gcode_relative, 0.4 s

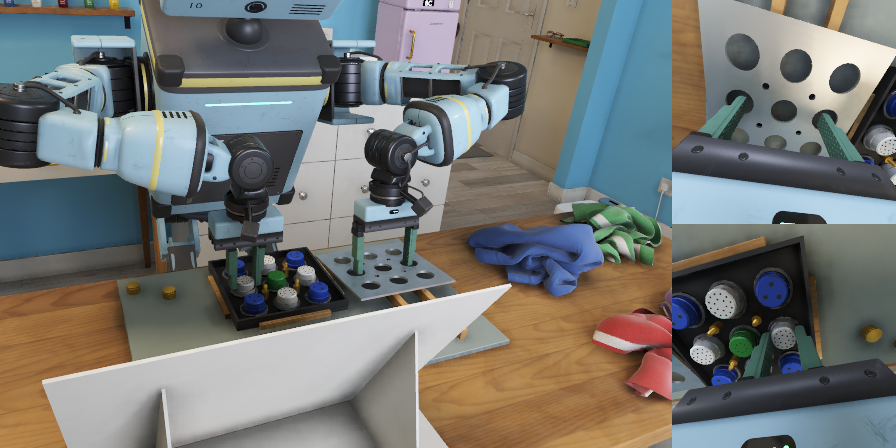R 428 -81 41, 0 -1 -100, 1 -100 1, 30. L 436 180 35, 11 0 -99, 2 -100 0, 94. Base. Camera 1213 -309 557, -80 40 -44, 41 91 8

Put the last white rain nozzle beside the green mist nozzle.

T1 G91 G1 X0.0 Y0.0 Z0.0 A0.0 B0.0 C0.0 S45.4
T2 G91 G1 X0.1 Y-0.2 Z-1.7 A0.0 B0.0 C0.0 S64.4
